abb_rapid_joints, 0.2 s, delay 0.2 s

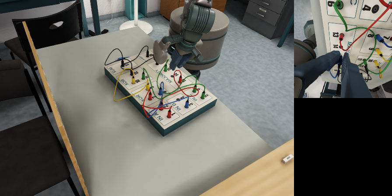R joints -57 39 90 -15 68 151, 378 416 874, 5 -36 -93, 100 7 3, 10. Torso joints 94. Base. Camera 759 1055 1402, -28 -66 -70, -93 36 3
MoveAbsJ [-56.5,38.9,89.9,-15.2,68.1,150.5], vmax, fine, tool0;
g_MoveTo 10.1;
Set_torso [94.4];
Set_base [0.0,0.0,0.0];

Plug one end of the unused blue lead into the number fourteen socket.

MoveAbsJ [-56.7,41.6,90.4,-16.4,65.0,152.0], vmax, fine, tool0;
g_MoveTo 0.0;
